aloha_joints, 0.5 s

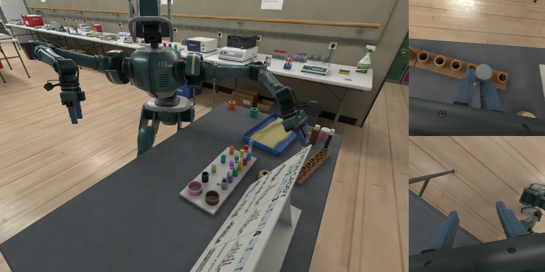R joints 127 57 -117 117 -79 80 -54, 427 -243 913, 18 0 -98, -92 -35 -17, 60. L joints 59 94 -62 84 62 -60 50, 429 712 870, 40 51 -76, 77 -63 -1, 12. Torso joints 256. Base. Camera 1140 371 1333, -83 -8 -55, -10 99 1
[1.034, 1.633, -1.077, 1.466, 1.078, -1.041, 0.878, 0.11, 2.216, 0.989, -2.045, 2.045, -1.377, 1.390, -0.950, 0.55, 0.256, 0.000, 0.000, 0.000]

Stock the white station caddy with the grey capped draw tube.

[1.037, 1.603, -1.049, 1.585, 1.009, -1.137, 0.994, 0.09, 2.216, 0.989, -2.045, 2.045, -1.377, 1.390, -0.950, 0.55, 0.256, 0.000, 0.000, 0.000]
